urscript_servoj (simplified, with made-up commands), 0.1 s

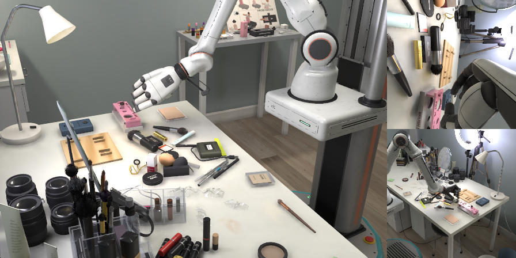R joints 41 29 128 -27 -48 -34, 581 -342 827, 44 -64 -62, 83 56 1, 11, tips 25 44 155, 25 89 156, 9 62 106, -14 57 94, -30 55 85. Torso joints 488. Base. Camera 1092 983 1423, -44 -78 -44, -87 49 0
servoj([0.7150, 0.5002, 2.2394, -0.4769, -0.8449, -0.5963])
rq_move(235)
set_thumb([0.025, 0.044, 0.155])
set_index([0.025, 0.089, 0.156])
set_middle([0.009, 0.062, 0.106])
set_ring([-0.014, 0.057, 0.094])
set_little([-0.030, 0.055, 0.085])
set_torso([0.488])
set_base([0.000, 0.000, 0.0000])

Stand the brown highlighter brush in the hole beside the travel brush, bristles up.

servoj([0.6292, 0.4031, 2.2942, -0.5741, -0.6578, -0.4459])
set_thumb([0.025, 0.043, 0.155])
set_index([0.025, 0.090, 0.157])
set_middle([0.008, 0.062, 0.105])
set_ring([-0.014, 0.058, 0.093])
set_base([0.000, 0.000, -0.0001])
